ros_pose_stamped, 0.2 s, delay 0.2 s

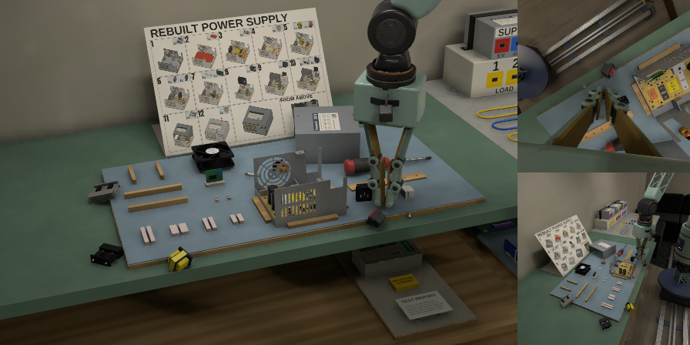R 636 412 42, 0 0 -100, 90 43 0, 8. Base. Camera -236 1515 816, 66 -59 -46, -68 -74 -3
pose: {position: {x: 0.6358, y: 0.4120, z: 0.0420}, orientation: {x: 0.533, y: 0.846, z: 0.001, w: 0.001}}
gripper: {position: 0.0076}
base: {forward: 0.0000, left: 0.0000, turn_left: 0.000}

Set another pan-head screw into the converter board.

pose: {position: {x: 0.6377, y: 0.4066, z: 0.0361}, orientation: {x: 0.533, y: 0.846, z: 0.001, w: -0.001}}
gripper: {position: 0.0053}
base: {forward: 0.0001, left: 0.0002, turn_left: 0.000}
